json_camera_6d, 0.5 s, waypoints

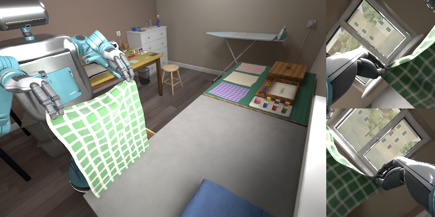R -292 14 420, 49 85 18, 69 -25 -68, 0, tips 18 44 122, 24 59 124, 4 58 125. L -132 -111 576, 49 85 19, -52 11 85, 0, tips 17 -47 123, 22 -60 126, 5 -56 123. Base. Camera 1461, -7 -81 -58
{"right": {"position": [-0.292, 0.014, 0.420], "rotation": [0.533, -0.461, 0.709, 0.687, -0.254, -0.681], "gripper": 0.000, "thumb": [0.018, 0.044, 0.122], "index": [0.024, 0.059, 0.124], "middle": [0.004, 0.058, 0.125]}, "left": {"position": [-0.132, -0.111, 0.576], "rotation": [-0.703, 0.511, -0.494, -0.516, 0.111, 0.849], "gripper": 0.000, "thumb": [0.017, -0.047, 0.123], "index": [0.022, -0.060, 0.126], "middle": [0.005, -0.056, 0.123]}, "base": [0.000, 0.000, 0.000]}

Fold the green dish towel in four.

{"right": {"position": [-0.292, 0.014, 0.420], "rotation": [0.533, -0.461, 0.710, 0.687, -0.254, -0.681], "gripper": 0.000, "thumb": [0.021, 0.076, 0.103], "index": [0.020, 0.037, 0.114], "middle": [0.005, 0.044, 0.118]}, "left": {"position": [-0.132, -0.111, 0.576], "rotation": [-0.703, 0.511, -0.494, -0.516, 0.111, 0.849], "gripper": 0.000, "thumb": [0.021, -0.082, 0.100], "index": [0.019, -0.030, 0.111], "middle": [0.005, -0.047, 0.119]}, "base": [0.000, 0.000, 0.000]}
